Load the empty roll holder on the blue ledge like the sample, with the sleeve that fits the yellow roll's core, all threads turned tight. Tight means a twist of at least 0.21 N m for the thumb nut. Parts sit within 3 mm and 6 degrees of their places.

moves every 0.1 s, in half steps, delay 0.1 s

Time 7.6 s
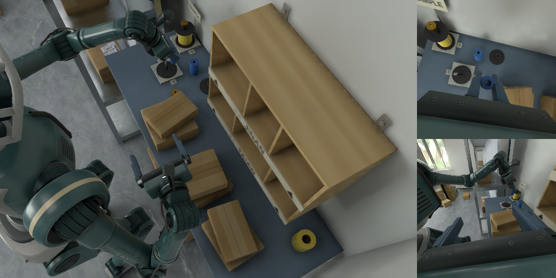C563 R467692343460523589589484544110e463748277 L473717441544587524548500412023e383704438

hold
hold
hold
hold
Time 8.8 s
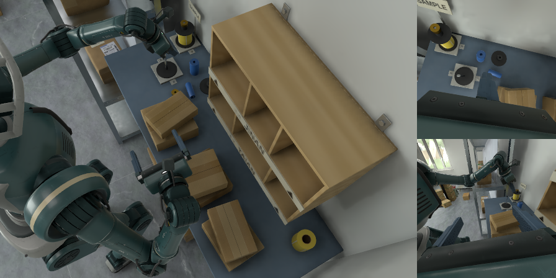C563 R467692344460523589589484544110e463748278 L473717442544586524548500412000e383704439

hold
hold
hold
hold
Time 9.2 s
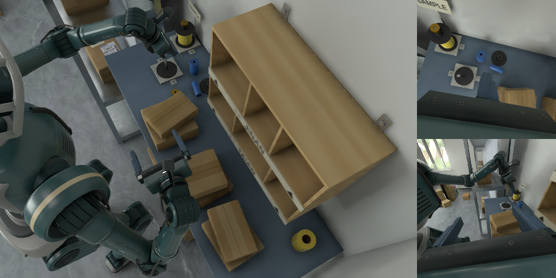C563 R467692344460523589589484544110e463748278 L473717442544586524548500412000e383704439

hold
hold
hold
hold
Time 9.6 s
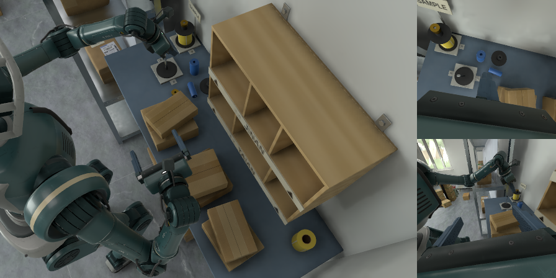C563 R467692344460523589589484544110e463748278 L473717442544586524548500412000e383704439

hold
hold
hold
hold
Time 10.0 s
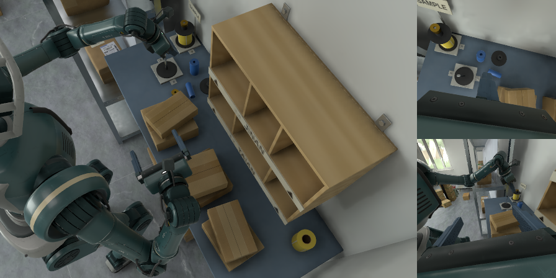C563 R467692344460523589589484544110e463748278 L473717442544586524548500412000e383704439

hold
L491504508493490502540
L483506515485478503500
L478508521481470505500
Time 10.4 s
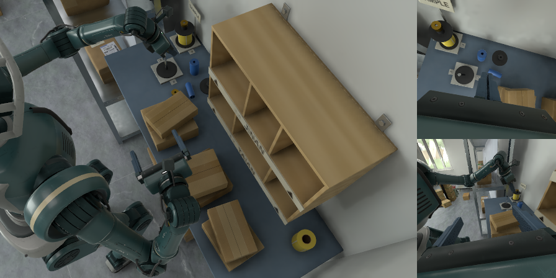C563 R467692344460523589589484544110e463748278 L471718443541588523554497416011e383704439

L477508522479468504500
L474510523479468504500
L473510524479466504500
L474510523478468505500
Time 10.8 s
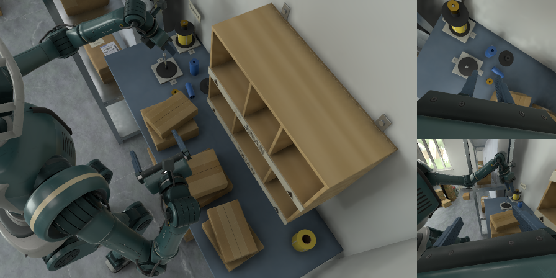C563 R467692344460523589589484544110e463748278 L466720448534592518573486433040e382705440

L475508521478468505500e491486511
L477508522478468505500
L476508524479466504500
L475510521479466504500
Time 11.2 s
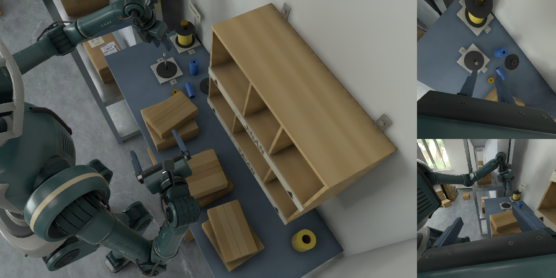C563 R467692344460523589589484544110e463748278 L461721453528596510587480455040e380704441

L475508521481468505500e486488512
L478506521481472505500e484484513
L481506518482474503500
L490504510490484502500
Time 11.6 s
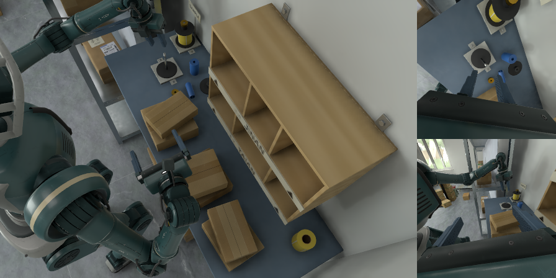C563 R467692344460523589589484544110e463748278 L457723457524597503594478475040e378702443

hold
L500500500500500500500
hold
L500500500 B500500499
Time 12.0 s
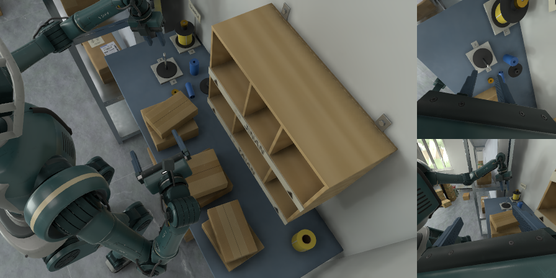C563 R467692344460523589589484544110e464748278 L456723458523597501596478481040e377702443

B499500491
B498501476
B498502458
B497502444
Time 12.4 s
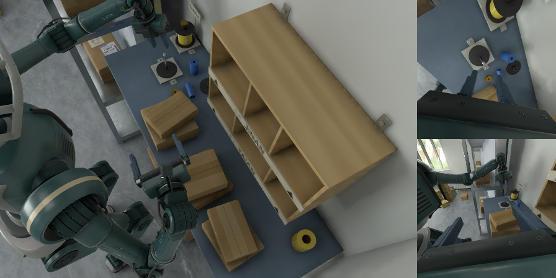C563 R467692338466523591591484538110e460748272 L463723452523597499594478474040e384702443

B496502435
B496502432
B496502434
B496502441
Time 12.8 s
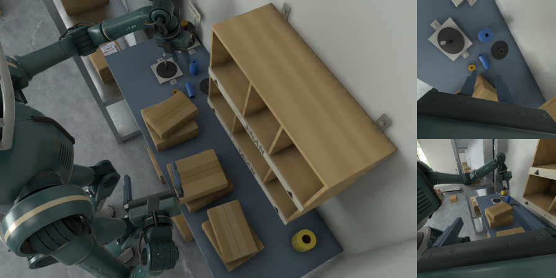C563 R466692320484523596597484520110e445748257 L484723432522597495587478457040e404702439

B497502453
B498501468
B499500485
hold
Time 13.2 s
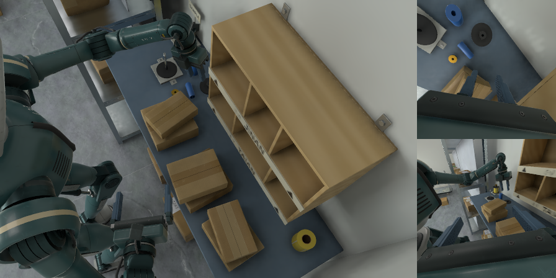C563 R463692310494523597598484510110e437748250 L493723421522597493583478448040e414702435

hold
L495510509495492503500 B500500500
L491518516490484505500
L489528522487476508500
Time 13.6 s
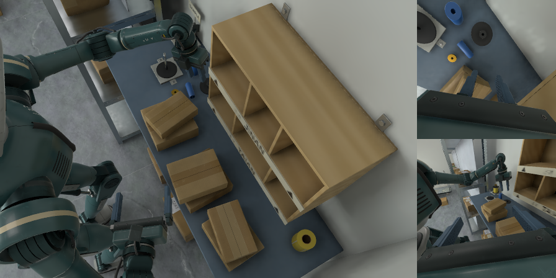C563 R463692310494523597598484510110e437748250 L492725422520597491586478453040e414703435

L487532525484472511500
L485532527484470511500
L484532529484470511500
L484534529484470511500
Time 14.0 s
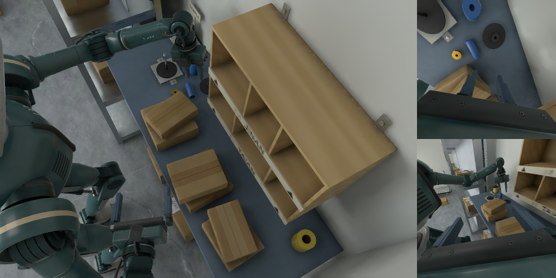C563 R463692310494523597598484510110e437748250 L490731427516597484594480472040e412705436

L487532527482470509500
L485532527484470510500
L485532527484470511500
L487532527484470511500
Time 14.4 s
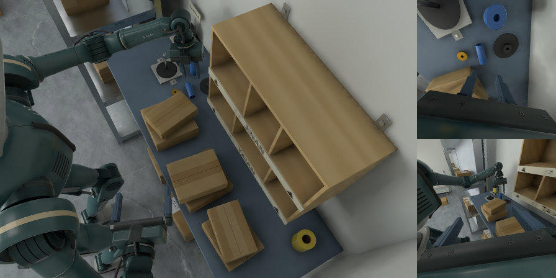C563 R463692310494523597598484510110e437748250 L486738433513596474599486499040e409709438

L487532527482470509500
L487532527482470509500
L487530527484470511500
L491526522486476510500
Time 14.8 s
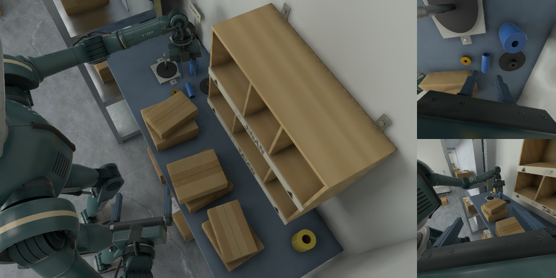C563 R463692310494523597598484510110e437748250 L484745439512593465597495522040e407711438

L492520516489480507500
L494512511
L498506506497494501500
L499502502
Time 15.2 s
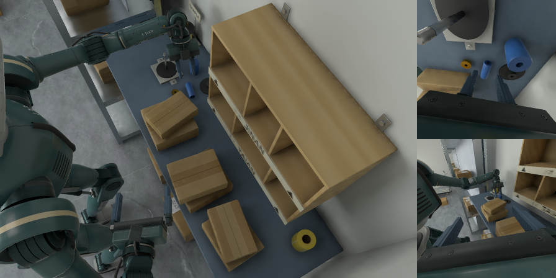C563 R463692310494523597598484510110e437748250 L483748442513591461595500531040e406712439

hold
hold
L502510494
L503522490
L506538483
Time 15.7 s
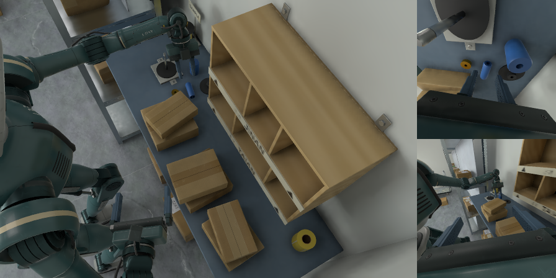C563 R463692310494523597598484510110e437748250 L483748441513591461595500532040e406712439

L507548479
L507544479
L506534483
L504524489
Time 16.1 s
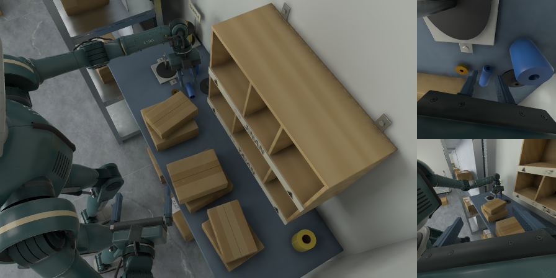C563 R463692310494523597598484510110e437748250 L484757437513591461595500532040e406716436

L502520492
L499512496
hold
hold
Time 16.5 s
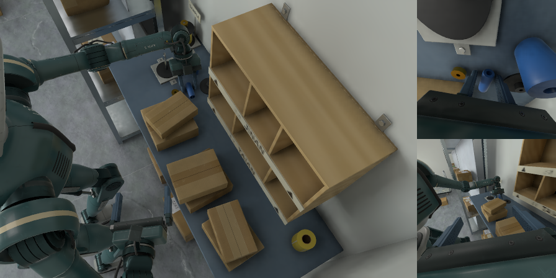C563 R463692310494523597598484510110e437748250 L484761436513591461595500532040e406717435

L500500500500500500460
hold
hold
hold
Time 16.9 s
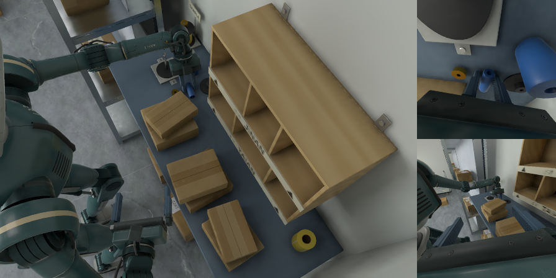C563 R463692310494523597598484510110e437748250 L484761435513591461595500532024e406718435

hold
hold
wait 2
L501484498
L503466499
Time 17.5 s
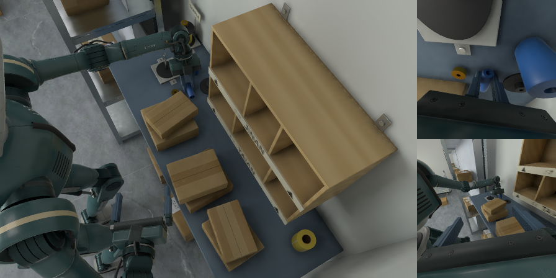C563 R463692310494523597598484510110e437748250 L484760435513591461595500532023e406717435

L504446501506506496500e503490505
L504434501511512491500
L506430500517518487500
L507430498520522483500
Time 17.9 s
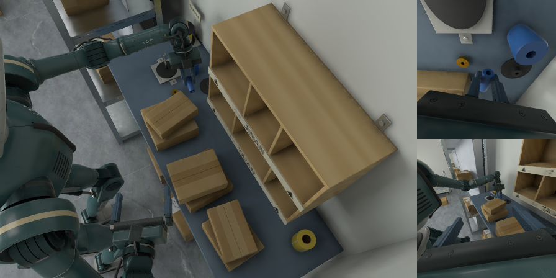C563 R463692310494523597598484510110e437748250 L485748436516593467597492524023e406714437

L506432496523526482500
L502434494523526480500
L496440488521526480500
L490446484521524482500
